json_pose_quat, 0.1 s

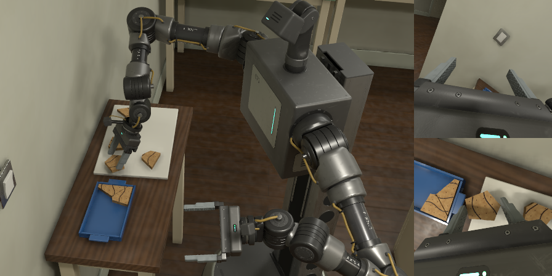R 559 -215 63, 46 7 -89, 17 -99 1, 72. L 478 385 336, 96 -28 -7, -22 -88 42, 110. Camera 734 1175 1325, -26 -72 -64, -95 31 4
{"right": {"position": [0.559, -0.215, 0.063], "rotation": [0.015, -0.968, -0.082, -0.237], "gripper": 0.072}, "left": {"position": [0.478, 0.385, 0.336], "rotation": [0.241, 0.729, 0.057, 0.638], "gripper": 0.110}}

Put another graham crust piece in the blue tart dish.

{"right": {"position": [0.573, -0.149, 0.069], "rotation": [0.055, -0.943, -0.253, -0.210], "gripper": 0.069}, "left": {"position": [0.478, 0.386, 0.336]}}
